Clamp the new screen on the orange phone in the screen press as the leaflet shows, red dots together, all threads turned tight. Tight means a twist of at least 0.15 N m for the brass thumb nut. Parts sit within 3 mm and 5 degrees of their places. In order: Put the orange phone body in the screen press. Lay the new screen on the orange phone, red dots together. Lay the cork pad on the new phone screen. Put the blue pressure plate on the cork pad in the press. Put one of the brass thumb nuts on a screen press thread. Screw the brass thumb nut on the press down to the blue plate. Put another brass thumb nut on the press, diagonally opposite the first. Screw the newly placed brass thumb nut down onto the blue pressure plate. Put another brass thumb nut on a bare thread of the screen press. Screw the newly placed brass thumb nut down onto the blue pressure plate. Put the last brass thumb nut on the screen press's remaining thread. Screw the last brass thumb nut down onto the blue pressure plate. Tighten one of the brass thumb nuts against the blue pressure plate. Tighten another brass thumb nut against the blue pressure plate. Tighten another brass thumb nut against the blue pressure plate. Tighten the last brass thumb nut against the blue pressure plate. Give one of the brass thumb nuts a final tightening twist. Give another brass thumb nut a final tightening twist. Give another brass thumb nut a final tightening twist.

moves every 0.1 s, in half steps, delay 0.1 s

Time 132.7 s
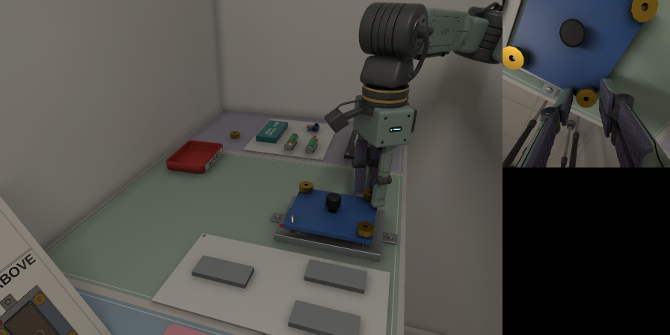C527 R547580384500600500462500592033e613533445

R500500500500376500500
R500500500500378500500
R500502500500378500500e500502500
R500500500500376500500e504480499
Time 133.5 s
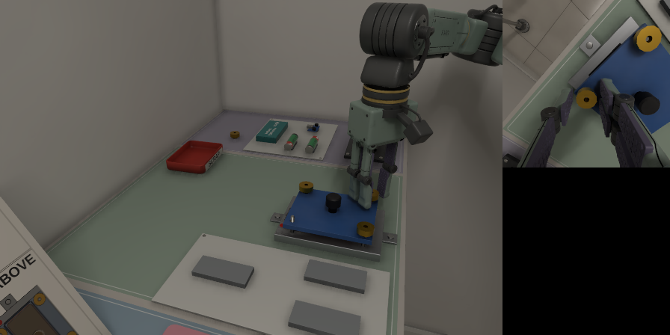C527 R547580384500600500413500451033e613532445

R500500500500376500500
R500500500500376500500
R500500500500380500500e498506499
R500500500500406500487e504478499
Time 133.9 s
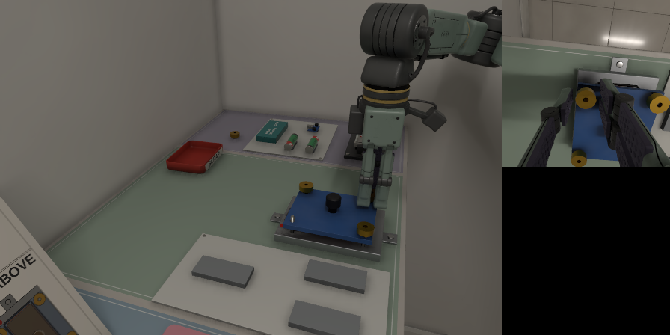C527 R547580384500600500485500401033e613533445

R500500500500454500500
hold
hold
hold
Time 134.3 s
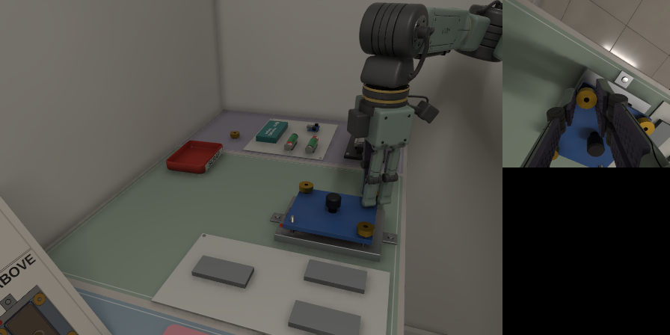C527 R547580385500600500517500401024e614530445

R501500498500500500500
R501500498500526500496
R501500498500574500500
R501500498500608500500
R501500498500618500500
